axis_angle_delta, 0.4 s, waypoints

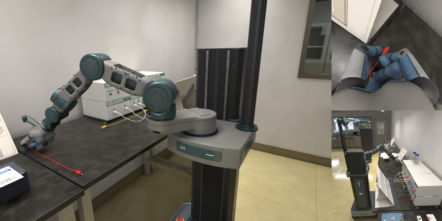R 404 -700 810, 17 -68 -71, -96 3 -26, 0, tips 0 -28 159, 3 0 151, 0 -13 138, 23 0 98. Base. Camera 811 331 1250, -80 -53 -29, -55 84 -2

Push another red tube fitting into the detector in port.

position: -0.2 0.0 -0.3; rotation: 0.73 0.64 -0.25 0.5; gripper: 0.0; thumb: 0.0 2.7 -1.0; index: -1.4 0.0 -1.1; middle: 0.0 0.7 0.6; ring: 0.0 0.0 0.0
